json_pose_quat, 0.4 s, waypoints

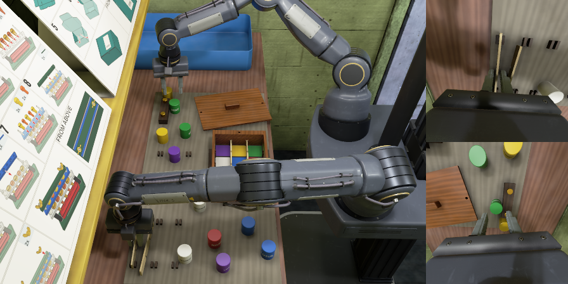R 615 -263 115, 0 0 -100, 99 14 0, 41. L 673 266 42, 0 0 -100, -100 0 0, 15. Base. Camera 453 840 1050, 2 -68 -73, -100 -2 0
{"right": {"position": [0.615, -0.263, 0.115], "rotation": [0.003, 0.657, 0.754, -0.001], "gripper": 0.041}, "left": {"position": [0.673, 0.266, 0.042], "rotation": [0.001, 0.708, -0.706, -0.001], "gripper": 0.015}, "base": [0.000, 0.000, 0.000]}

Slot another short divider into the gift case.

{"right": {"position": [0.616, -0.263, 0.115]}, "left": {"position": [0.672, 0.265, 0.043], "gripper": 0.000}}
